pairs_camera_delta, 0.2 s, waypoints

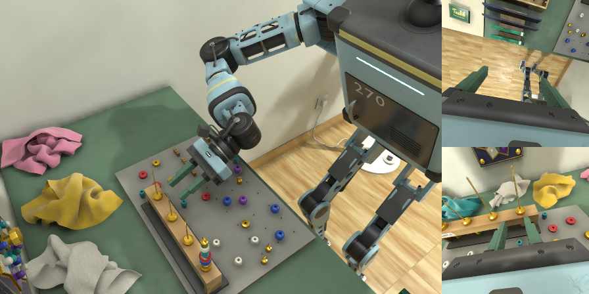R -101 99 812, -75 66 -5, -57 -60 56, 37. L 390 92 456, 0 70 72, -57 -59 58, 110. Base. Camera 743, 0 -70 -72

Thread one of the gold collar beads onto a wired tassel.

R: position x=+43 y=+11 z=-5 rotation rx=+5.0 ry=+5.4 rz=-4.5 | L: position x=+0 y=+0 z=+0 | base forward=+0 left=+0 turn_left=+0.0
